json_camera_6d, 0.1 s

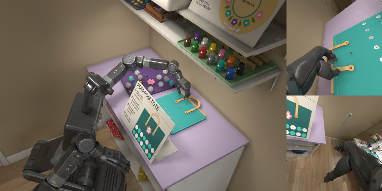R -130 325 1149, 2 73 68, 100 2 -6, 96, tips 15 -12 123, 21 106 124, 4 106 125, -13 107 122, -28 104 102. L 276 -2 1736, 3 71 71, -76 -44 48, 26, tips 15 -27 124, 23 -67 125, 6 -67 125, -10 -40 66, -21 -39 60. Base. Camera 2060, -3 -73 -68
{"right": {"position": [-0.130, 0.325, 1.149], "rotation": [0.060, -0.682, 0.729, 0.998, 0.024, -0.060], "gripper": 0.096, "thumb": [0.015, -0.012, 0.123], "index": [0.021, 0.106, 0.124], "middle": [0.004, 0.106, 0.125], "ring": [-0.013, 0.107, 0.122], "little": [-0.028, 0.104, 0.102]}, "left": {"position": [0.276, -0.002, 1.736], "rotation": [-0.654, 0.549, -0.521, -0.756, -0.444, 0.481], "gripper": 0.026, "thumb": [0.015, -0.027, 0.124], "index": [0.023, -0.067, 0.125], "middle": [0.006, -0.067, 0.125], "ring": [-0.010, -0.040, 0.066], "little": [-0.021, -0.039, 0.060]}, "base": [0.000, 0.000, 0.000]}

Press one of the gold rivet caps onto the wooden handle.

{"right": {"position": [-0.130, 0.324, 1.148], "rotation": [0.060, -0.680, 0.731, 0.998, 0.023, -0.061], "gripper": 0.096, "thumb": [0.015, -0.012, 0.123], "index": [0.021, 0.106, 0.124], "middle": [0.004, 0.106, 0.125], "ring": [-0.013, 0.107, 0.122], "little": [-0.028, 0.104, 0.102]}, "left": {"position": [0.222, -0.017, 1.754], "rotation": [-0.775, 0.459, -0.433, -0.631, -0.530, 0.567], "gripper": 0.026, "thumb": [0.015, -0.027, 0.124], "index": [0.023, -0.067, 0.125], "middle": [0.006, -0.067, 0.125], "ring": [-0.010, -0.040, 0.066], "little": [-0.021, -0.039, 0.060]}, "base": [0.000, 0.000, 0.000]}
